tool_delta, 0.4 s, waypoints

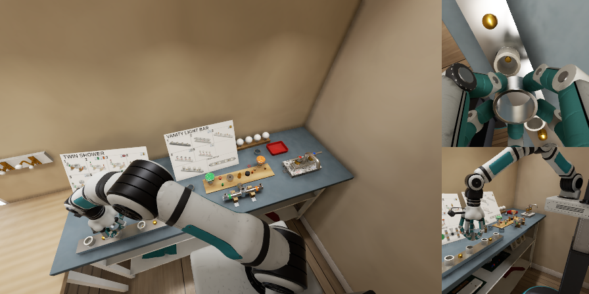R -473 798 269, 1 100 0, 85 -1 52, 39, tips 0 -27 146, 25 -9 145, 16 22 146, -16 23 146, -26 -8 146. Base. Camera 910, 0 72 69, 100 0 0

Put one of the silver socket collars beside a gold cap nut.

R513439501501500501485t500509496i488505495m490488493r509490494l513505493 B500502500
